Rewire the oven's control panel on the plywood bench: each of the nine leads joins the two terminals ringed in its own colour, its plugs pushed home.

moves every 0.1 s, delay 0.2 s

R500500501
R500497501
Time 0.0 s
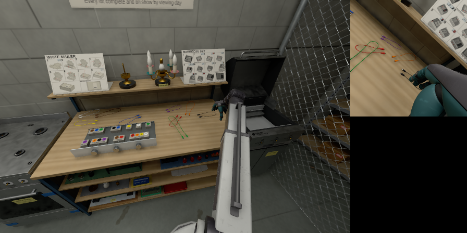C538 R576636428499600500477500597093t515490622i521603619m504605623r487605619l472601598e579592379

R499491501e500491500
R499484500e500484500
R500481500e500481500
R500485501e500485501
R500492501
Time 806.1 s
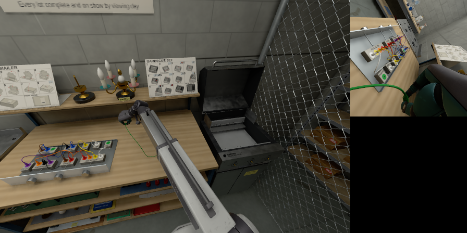C538 R412643418485593533401486494000t513540622i516562622m507533571r492529565l483531557e460602386

R491489494488524501500t502509497i501491498
R490492495488524502500t502512496i501490498m500500499r500500498
R490494496488525503500t502514494i501489497
R488495496489525504500t503515494i502487497
R488497497490525505500t503517493i502486496
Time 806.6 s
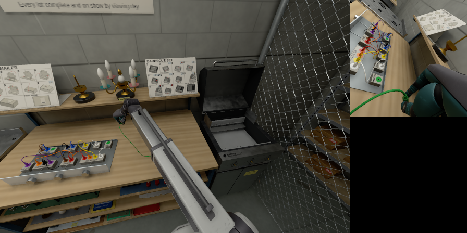C538 R407639414494599514409488541000t513540623i516561622m507533571r492529565l483531557e451596379

R487499498491525505500t503517493i502484496
R486502500492526506500
R485504500493526507500
R485506501493525508500
R484508502494524508500
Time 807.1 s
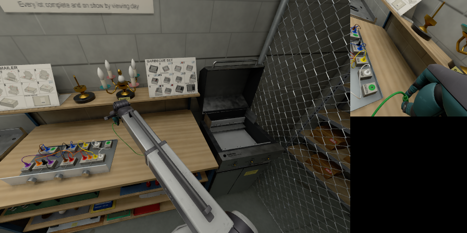C538 R399639413487599502440491579000t512540623i516560622m507533571r492529565l483531557e441596373

R484510503494524509500
R483513503495524510500t504518492i502486496m500499499
R483515503496524510500
R482517503497524510500
R482520503498523511500
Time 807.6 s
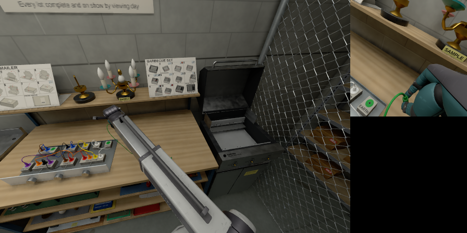C538 R389645414471596501482493598000t512540622i516561622m507533571r492529565l483531557e430602369

R481523503499522512500
R481526502499521512500
R481530501499520512500
R482535501499519512500t504512495i501491498l501500500
R486540501500515510500t504508497i501495499
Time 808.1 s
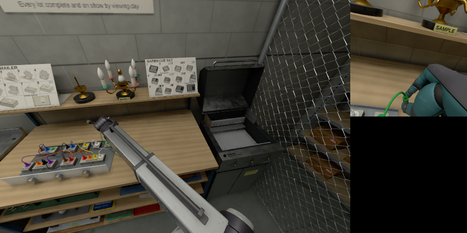C538 R378658415454588514523497597000t512540622i516561622m507533571r492529565l483531557e417617364

R491541500500510507500l500500501
R496535500500505503500t503509497i501496499m500500501
R499525500t502509497r500501499l500500502
R501513501
hold
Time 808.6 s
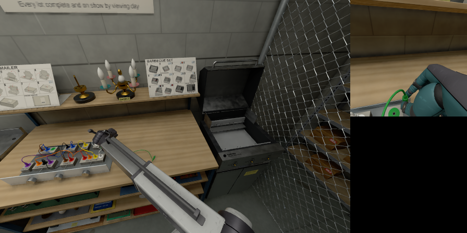C538 R373677415448583522539500592000t514540622i516562622m507533571r492529564l483531557e411635362

hold
hold
R494506503498500501500t501511496i501489497
R488511505497500503500t502513495i502486497
R485514506497500503500m500500499l501500500
R486513505497500503500
